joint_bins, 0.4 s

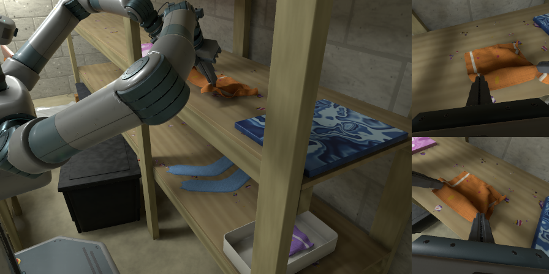R joints 136 50 -107 108 -78 67 34, 639 -226 558, 57 25 -78, 41 -91 0, 2. L joints 132 14 -103 95 95 -71 -109, 662 -42 557, 61 -13 -78, -20 -98 0, 2. Torso joints 465. Base. Camera 66 -1037 878, 49 73 -47, 83 -56 0

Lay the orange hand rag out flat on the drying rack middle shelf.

122 121 124 127 141 145 128 2 116 125 132 121 149 115 118 0 128 128 128 128
